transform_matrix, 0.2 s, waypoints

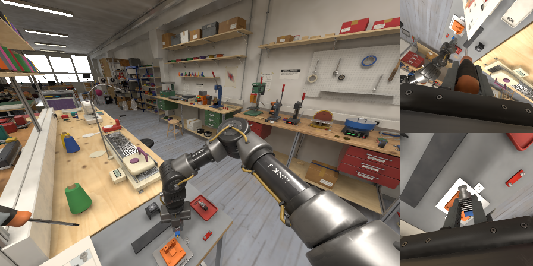R 495 -75 89, 1 0 -100, -22 -98 0, 21. L 429 262 431, 20 -55 -81, 75 62 -24, 31. Base. Camera 137 -34 673, 85 -33 -40, -36 -93 0
right matrix: 0.976 -0.218 0.007 0.495 -0.218 -0.976 0.001 -0.075 0.007 -0.003 -1.000 0.089; gripper: 0.021
left matrix: -0.631 0.751 0.195 0.429 0.565 0.617 -0.548 0.262 -0.532 -0.236 -0.813 0.431; gripper: 0.031
base: 0.000 0.000 0.000

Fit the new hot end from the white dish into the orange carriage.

right matrix: 0.997 0.077 0.004 0.471 0.077 -0.997 -0.006 -0.054 0.004 0.006 -1.000 0.089; gripper: 0.000
left matrix: -0.632 0.750 0.194 0.429 0.566 0.618 -0.547 0.262 -0.530 -0.236 -0.815 0.431; gripper: 0.000
